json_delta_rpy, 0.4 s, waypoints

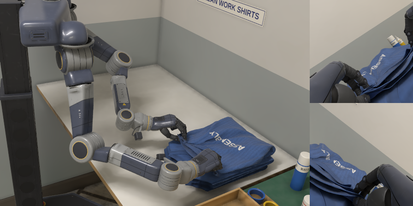R 523 -456 885, 65 24 -72, 68 25 69, 1, tips 17 38 124, 25 54 126, 7 55 127, -10 43 56, -22 42 51. L 480 -259 884, 67 -15 -72, -70 16 -69, 2, tips 17 -38 124, 27 -57 125, 5 -54 125, -10 -43 56, -22 -42 51. Base. Camera -52 -1373 1692, 30 83 -47, 95 -31 7

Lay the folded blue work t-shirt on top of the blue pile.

{"right": {"position": {"x": -0.1, "y": 0.0, "z": -0.4}, "rotation": {"roll": 0.0, "pitch": 0.1, "yaw": 0.0}, "grip": 0.45, "thumb": {"thumb_x": -1.8, "thumb_y": -22.5, "thumb_z": -0.2}, "index": {"index_x": -2.5, "index_y": 23.4, "index_z": -1.7}, "middle": {"middle_x": -0.4, "middle_y": 22.4, "middle_z": -2.1}, "ring": {"ring_x": 0.0, "ring_y": -2.1, "ring_z": 5.5}, "little": {"little_x": 1.2, "little_y": -2.4, "little_z": 7.3}}, "left": {"position": {"x": -0.2, "y": -0.3, "z": -0.7}, "rotation": {"roll": 0.1, "pitch": 0.1, "yaw": -0.1}, "grip": 0.45, "thumb": {"thumb_x": -2.2, "thumb_y": 22.2, "thumb_z": -0.9}, "index": {"index_x": -3.8, "index_y": -20.3, "index_z": -0.6}, "middle": {"middle_x": 2.0, "middle_y": -23.8, "middle_z": 0.0}, "ring": {"ring_x": 0.1, "ring_y": 2.4, "ring_z": 6.1}, "little": {"little_x": 1.0, "little_y": 3.0, "little_z": 5.0}}}
